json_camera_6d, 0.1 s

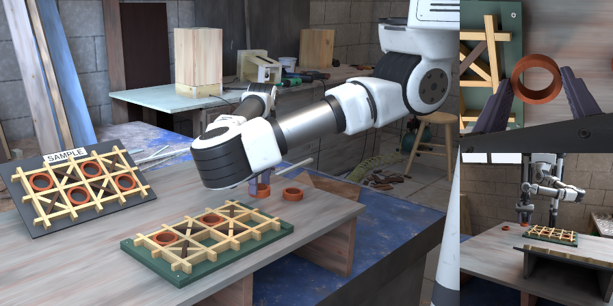R 73 81 1184, -1 95 31, 52 -26 81, 54. Base. Camera 515, 1 -95 -31
{"arm": {"position": [0.073, 0.081, 1.184], "rotation": [-0.854, -0.170, 0.493, 0.521, -0.262, 0.812], "gripper": 0.054}, "base": [0.000, 0.000, 0.000]}

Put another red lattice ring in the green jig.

{"arm": {"position": [0.061, 0.099, 1.133], "rotation": [-0.854, -0.166, 0.494, 0.521, -0.259, 0.814], "gripper": 0.044}, "base": [0.000, 0.000, 0.000]}
